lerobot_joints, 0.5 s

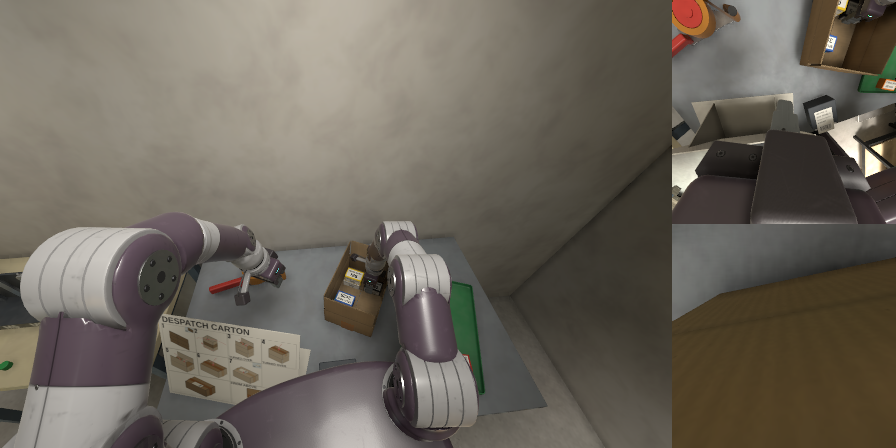R joints 14 70 31 56 0 22 113, 484 -297 36, 0 0 -100, -79 61 0, 44. L joints -17 1 43 98 21 30 -38, 408 42 347, 11 -22 -97, -61 -79 10, 0. Torso joints 865. Base. Camera 21 -23 961, 66 -18 -73, -26 -97 0
{"right_j1.pos": 14.3, "right_j2.pos": 70.1, "right_j3.pos": 31.2, "right_j4.pos": 56.0, "right_j5.pos": 0.4, "right_j6.pos": 22.5, "right_j7.pos": 112.9, "right_grip.pos": 47, "left_j1.pos": -16.9, "left_j2.pos": 1.4, "left_j3.pos": 43.0, "left_j4.pos": 97.6, "left_j5.pos": 20.8, "left_j6.pos": 29.5, "left_j7.pos": -37.5, "left_grip.pos": 0, "t1.pos": 864.9, "forward.pos": 0.0, "left.pos": 0.0, "turn_left.pos": 0.0}

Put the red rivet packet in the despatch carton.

{"right_j1.pos": 14.2, "right_j2.pos": 70.9, "right_j3.pos": 30.8, "right_j4.pos": 55.3, "right_j5.pos": 0.5, "right_j6.pos": 22.8, "right_j7.pos": 112.9, "right_grip.pos": 63, "left_j1.pos": -16.8, "left_j2.pos": 1.5, "left_j3.pos": 43.0, "left_j4.pos": 97.5, "left_j5.pos": 20.7, "left_j6.pos": 29.6, "left_j7.pos": -37.6, "left_grip.pos": 0, "t1.pos": 865.0, "forward.pos": 0.0, "left.pos": 0.0, "turn_left.pos": 0.0}
